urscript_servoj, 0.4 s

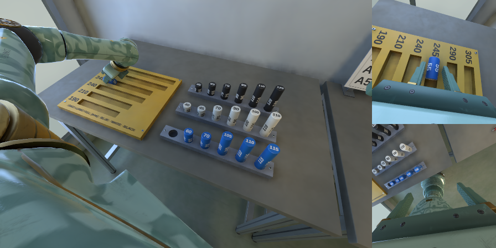R joints 139 29 -93 101 -95 123 -148, 400 -100 354, 0 0 -100, 0 -100 0, 110. L joints 103 75 -120 81 85 -101 -28, 409 687 39, -17 68 -71, 97 25 0, 42. Torso joints 291. Base. Head 38 52. Camera 145 46 469, 49 38 -79, 61 -79 0
servoj([2.4199, 0.4993, -1.6216, 1.7629, -1.6602, 2.1390, -2.5819]) # right
rq_move(0) # right
servoj([1.7894, 1.3123, -2.0857, 1.4153, 1.4766, -1.7639, -0.4854]) # left
rq_move(159) # left
set_torso([0.291])
set_base([0.000, 0.000, 0.0000])
set_head([0.6614, 0.9064])

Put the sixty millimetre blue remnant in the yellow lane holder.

servoj([1.8999, 1.4239, -1.9753, 1.5851, 1.7273, -1.8999, -0.4904]) # left
rq_move(124) # left
set_base([0.000, 0.000, -0.0002])
set_head([0.6604, 0.9060])
